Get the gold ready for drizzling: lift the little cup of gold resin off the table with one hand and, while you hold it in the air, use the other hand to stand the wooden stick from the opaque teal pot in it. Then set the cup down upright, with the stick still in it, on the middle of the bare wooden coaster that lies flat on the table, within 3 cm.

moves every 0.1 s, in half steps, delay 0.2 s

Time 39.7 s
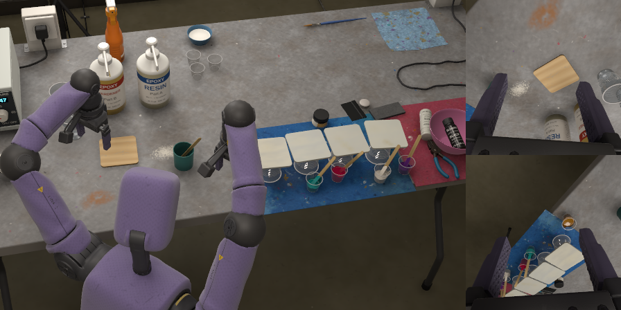C550 R513806492500600500417500555068e516787443 L431823531500600500416500555068e400791486

R501500496 L501498496
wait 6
R502502498500504502500 L499506504506504501500
R502504500499510506500 L497516515513508501500
R506508501497518513500 L494530530523514503500
R509512504496524517500e502512518 L493542542533520503500
R512514508496530521500e502514518 L496548550539526502500
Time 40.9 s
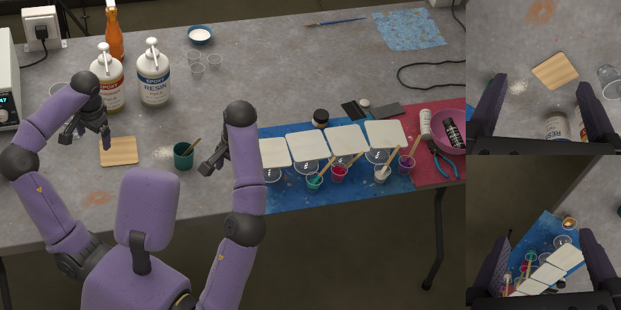C550 R513807493497600499420498560068e517788444 L430826534499600507419496558068e398793486

R510514510495534526500e509520523 L499550553545530499500
R512516510493536526500e515524523 L505546550546530496500
R512516510493536526500 L510538545546532494500
R512516510495536526500 L516530537546534494500
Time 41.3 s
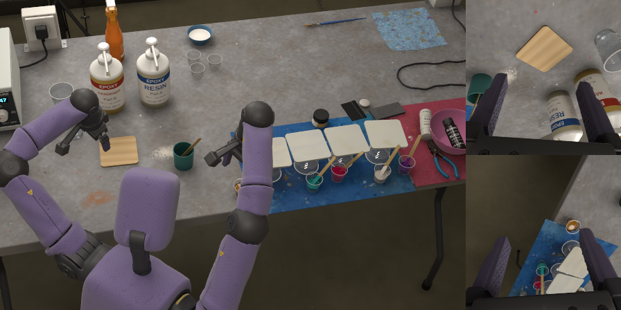C550 R516810496478598498438487577068e519791447 L430837546504593537432476569068e389802487

R512516510495536526500e532530514 L523524532546532494500
R512514510493536526500 L529514522546532494500
R515514511493536526500 L534506515545532492500e481536496
R513514512495536526500 L538500506543532491500
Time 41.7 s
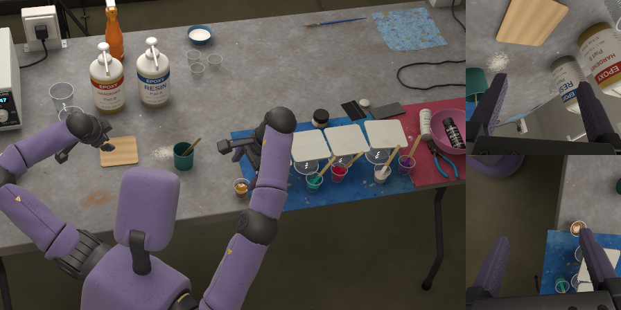C550 R519813499459591503465482592068e525796449 L434844555521575563448454572068e382814487

R513516512495536526500 L544496497538532488500
R513516512493536526500 L551492489535532484500
R515514511493536526460 L558490485532532479492
R515512513495536526500 L568488481528534478500
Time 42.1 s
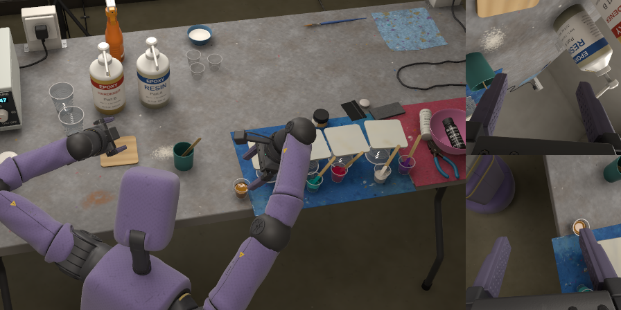C550 R522817503444582512496483598068e532800447 L444844556544550575461436566068e379819485

R515512513495536526500 L577484477528536478500
R515514513495536524500 L585484478528538480500
R515514513493536524500 L593484478533540485500
R515514513493536526500 L597488477539538490500
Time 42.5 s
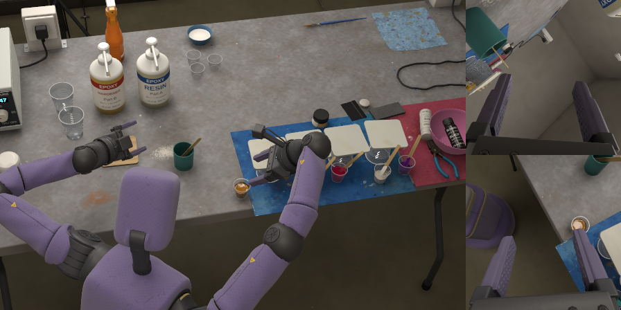C550 R526819507433570526527490596042e539803443 L460842552570524568466428560060e380829491

R517512515495538526500 L599490477544538497500
R517512515495538526500 L597492477550534504500
R517512513495536526500 L591498476555530511500
R517512511495534526500 L582504474561526519500
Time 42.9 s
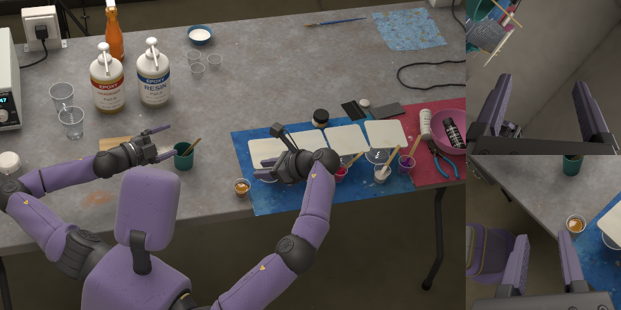C550 R530823511431558543554502584028e544806437 L482839548588502547478413544060e391843503

R515514511495534526500 L574510474565520525500
R515516511495534524500 L566516473570516530500
R515518511493534524500 L558520475573514533500
R515518511495534524500 L550524477575510537500
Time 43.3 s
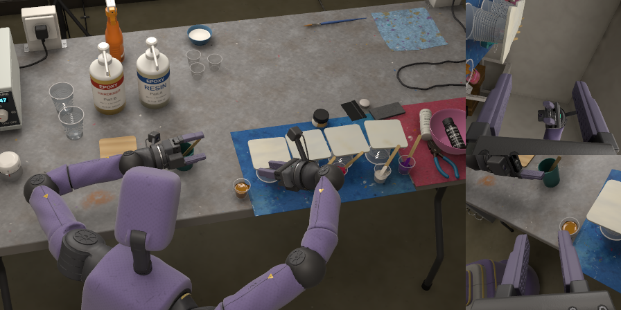C550 R533826514434546559572518567028e548808431 L501841542596498529497400502060e403844511

R514518509494534522500e514520489 L542526479575508537500
R514518509494532522500e512522489 L537528480575508537500
R514518509495532524500 L532532479574506539500
R514518509495534524500 L526534480574504541500
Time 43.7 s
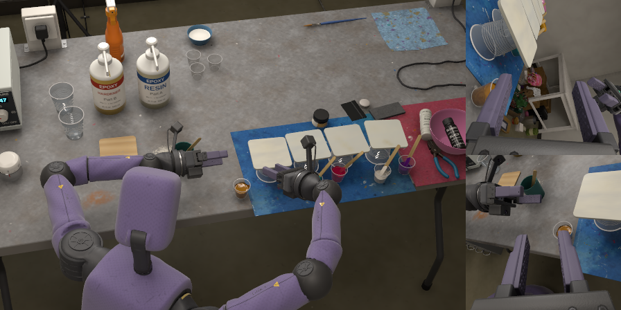C550 R537831517444538573582535545028e551812427 L512846537597509522520419446060e411836515

R516518509494532522500 L520534481572504542500
R514516509494528520500 L515532483564504539500
R512514508496524517500 L509528486552502534500
R507510503497518513500 L504520491538502523500
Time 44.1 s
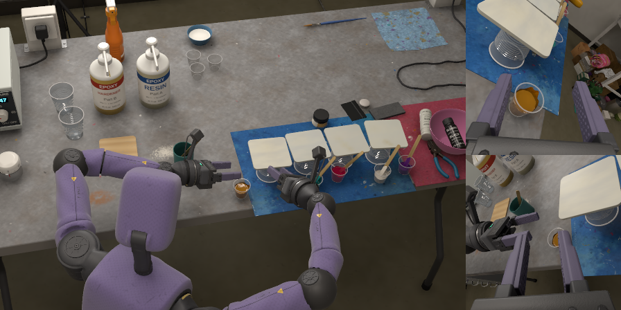C550 R541835520457533584583551523028e552813424 L518854533593525529535470411060e420826516

R502506502497512507500 L502510491524502515500
L499504496
hold
R497498497500500500500 L498498498500498500500
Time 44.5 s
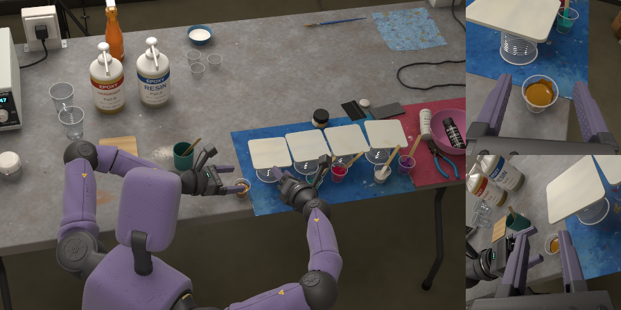C550 R543837522465531588580559511028e552813424 L519858531589531534536500407060e425822516

hold
hold
R498498498
hold
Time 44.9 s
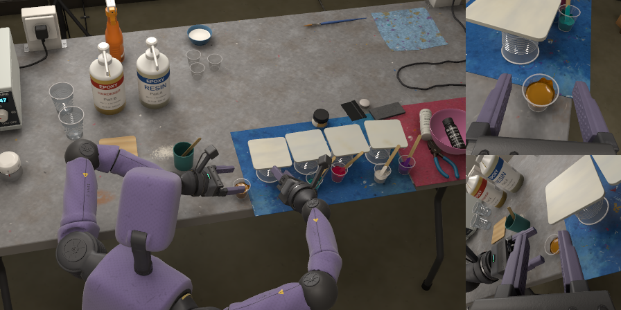C550 R543837521465531588580559511028e552813424 L519858531588531535537500407060e425822516

L497498497
R495496497
hold
hold
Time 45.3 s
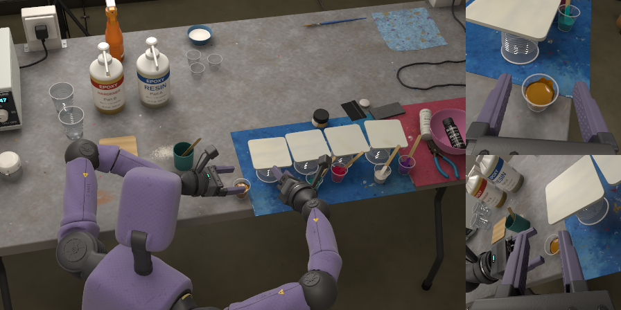C550 R542837521465531588580559511028e552813424 L519858531588531535537500407060e425822516

hold
L502506500500500500497
L509516502500500500496
L515526505
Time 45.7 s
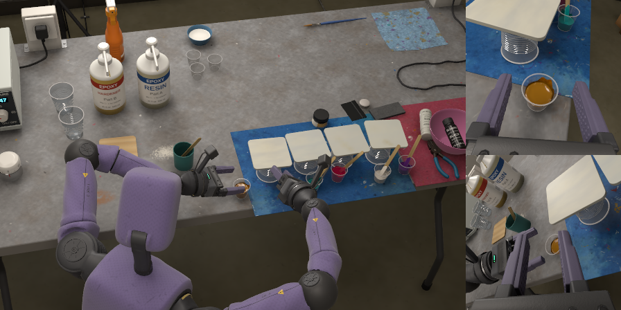C550 R542837521465531588580559511028e552813424 L519858531588531535537500407060e425822516

L518532506500502498497
L516530507
L513522505500500500497
L509514502
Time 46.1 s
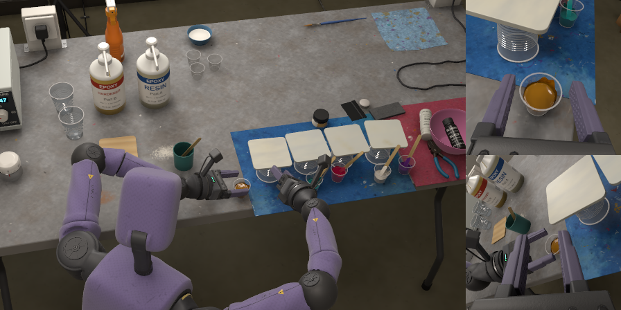C550 R542837521465531588580559511028e552813424 L523865533589531534536500407053e429828517

L504508501500500500497
hold
L498500498500500500497
hold
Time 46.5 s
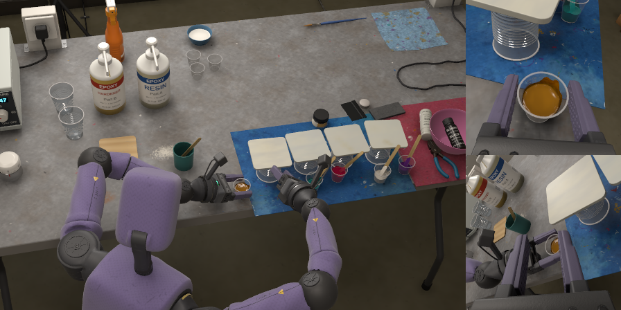C550 R542837521465531588580559511028e552813423 L525868534589531534536500407047e431830518

L498498498500500500497
hold
L498498498500500500497
hold
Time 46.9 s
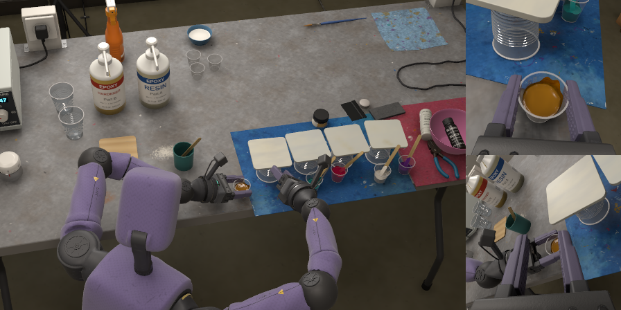C550 R542837521465531588580559511028e552813423 L525868534589531534536499407041e431830518

hold
hold
L500496498
L500488498
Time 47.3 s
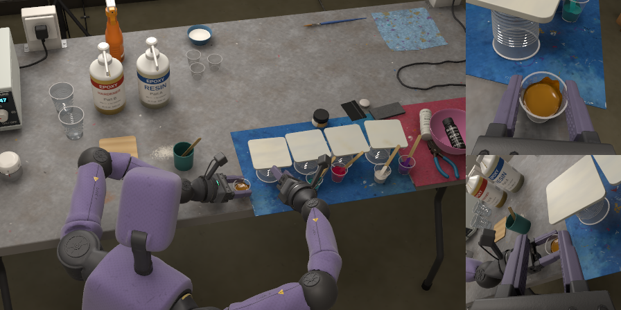C550 R542837521465531588580559511028e552813424 L525868534589531534536499407040e431830518

L496478499
R494498499 L490462500
R487500505 L482450502
R471502517 L464444506500504500500
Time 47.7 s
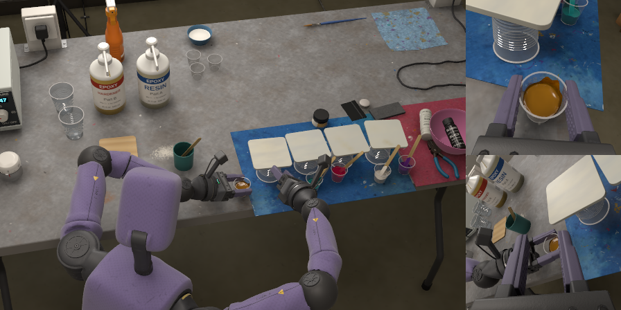C550 R542837521465531588580559511028e552813424 L524865534589531534536499407040e430826517

R453506531 L445444510502508500500
R432508545 L425456514500510500500
R418510557 L410472517500512500500
R413512562 L398486520500512500500
